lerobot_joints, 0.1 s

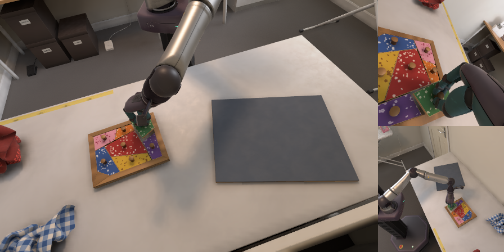R joints -46 79 -71 64 32 78 93, 627 49 58, -1 -3 -100, -15 -99 3, 5, tips 14 35 124, 24 53 126, 7 57 125, -10 42 56, -22 42 51. Torso joints 649. Camera 982 320 614, -53 -17 -83, -17 98 -9
{"j1.pos": -46.4, "j2.pos": 78.7, "j3.pos": -71.0, "j4.pos": 63.8, "j5.pos": 31.6, "j6.pos": 78.3, "j7.pos": 93.2, "grip.pos": 5, "thumb_x.pos": 14.3, "thumb_y.pos": 35.4, "thumb_z.pos": 123.8, "index_x.pos": 23.7, "index_y.pos": 52.7, "index_z.pos": 125.6, "middle_x.pos": 6.8, "middle_y.pos": 57.2, "middle_z.pos": 124.9, "ring_x.pos": -10.0, "ring_y.pos": 42.4, "ring_z.pos": 56.1, "little_x.pos": -21.6, "little_y.pos": 41.7, "little_z.pos": 50.9, "t1.pos": 648.7}

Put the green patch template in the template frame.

{"j1.pos": -44.8, "j2.pos": 80.7, "j3.pos": -71.7, "j4.pos": 61.4, "j5.pos": 33.5, "j6.pos": 81.4, "j7.pos": 96.7, "grip.pos": 0, "thumb_x.pos": 14.0, "thumb_y.pos": 42.2, "thumb_z.pos": 121.7, "index_x.pos": 23.2, "index_y.pos": 50.4, "index_z.pos": 124.0, "middle_x.pos": 6.5, "middle_y.pos": 51.9, "middle_z.pos": 122.5, "ring_x.pos": -10.5, "ring_y.pos": 42.0, "ring_z.pos": 56.6, "little_x.pos": -21.0, "little_y.pos": 40.9, "little_z.pos": 51.6, "t1.pos": 648.8}
